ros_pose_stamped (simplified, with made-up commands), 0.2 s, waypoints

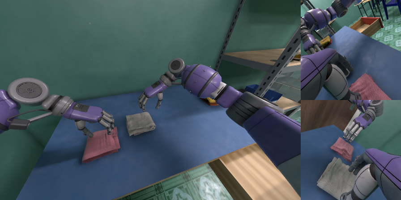R 569 -142 878, 0 14 -99, -5 99 14, 55, tips 15 12 125, 21 82 126, 4 82 125, -12 82 122. L 487 87 877, -1 -10 -99, 11 99 -11, 54, tips 15 -12 124, 22 -81 125, 4 -81 125, -13 -82 122. Base. Head -17 36. Camera 202 -26 1201, 78 -24 -58, -30 -95 0
right_pose: {position: {x: 0.5693, y: -0.1415, z: 0.8782}, orientation: {x: -0.024, y: 0.997, z: 0.069, w: 0.003}}
right_gripper: {position: 0.0551}
right_thumb: {thumb_x: 0.0146, thumb_y: 0.0116, thumb_z: 0.1245}
right_index: {index_x: 0.0212, index_y: 0.0816, index_z: 0.1255}
right_middle: {middle_x: 0.0042, middle_y: 0.0819, middle_z: 0.1253}
right_ring: {ring_x: -0.0124, ring_y: 0.0819, ring_z: 0.1216}
left_pose: {position: {x: 0.4875, y: 0.0874, z: 0.8772}, orientation: {x: -0.054, y: -0.997, z: 0.053, w: 0.004}}
left_gripper: {position: 0.0537}
left_thumb: {thumb_x: 0.0145, thumb_y: -0.0124, thumb_z: 0.1241}
left_index: {index_x: 0.0215, index_y: -0.0809, index_z: 0.1253}
left_middle: {middle_x: 0.0041, middle_y: -0.0814, middle_z: 0.1253}
left_ring: {ring_x: -0.0127, ring_y: -0.0819, ring_z: 0.1217}
base: {forward: 0.0000, left: 0.0000, turn_left: 0.000}
head: {pan: -0.301, tilt: 0.621}

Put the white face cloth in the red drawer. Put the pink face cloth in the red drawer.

right_pose: {position: {x: 0.5678, y: -0.1422, z: 0.8680}, orientation: {x: -0.024, y: 0.997, z: 0.069, w: 0.003}}
right_gripper: {position: 0.0484}
right_thumb: {thumb_x: 0.0151, thumb_y: 0.0152, thumb_z: 0.1245}
right_index: {index_x: 0.0212, index_y: 0.0791, index_z: 0.1256}
right_middle: {middle_x: 0.0042, middle_y: 0.0795, middle_z: 0.1253}
right_ring: {ring_x: -0.0124, ring_y: 0.0799, ring_z: 0.1216}
left_pose: {position: {x: 0.4905, y: 0.1085, z: 0.8737}, orientation: {x: -0.054, y: -0.997, z: 0.053, w: 0.004}}
left_gripper: {position: 0.0512}
left_thumb: {thumb_x: 0.0155, thumb_y: -0.0134, thumb_z: 0.1241}
left_index: {index_x: 0.0214, index_y: -0.0797, index_z: 0.1253}
left_middle: {middle_x: 0.0041, middle_y: -0.0807, middle_z: 0.1253}
left_ring: {ring_x: -0.0127, ring_y: -0.0809, ring_z: 0.1217}
base: {forward: 0.0000, left: 0.0002, turn_left: 0.000}
